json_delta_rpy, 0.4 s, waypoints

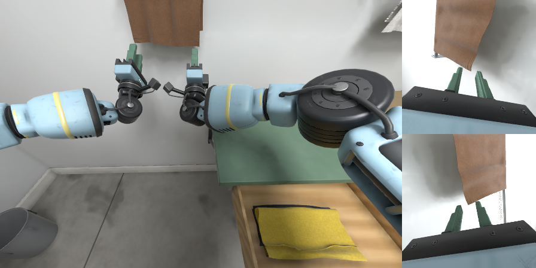R 759 21 1013, 86 1 52, -51 -3 86, 31. L 755 218 1028, 86 0 52, 52 -1 -86, 31. Base. Head 0 45. Camera 241 0 1155, 71 0 -71, 0 -100 0

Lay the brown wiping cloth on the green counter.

{"right": {"position": {"x": 46.3, "y": -1.5, "z": 20.9}, "rotation": {"roll": 0.2, "pitch": -2.0, "yaw": 0.0}}, "left": {"position": {"x": 40.4, "y": 2.7, "z": 19.1}, "rotation": {"roll": 0.0, "pitch": -2.0, "yaw": 0.4}}, "base": {"forward": -0.1, "left": -0.2, "turn_left": 0.0}, "head": {"pan": -0.1, "tilt": -0.2}}
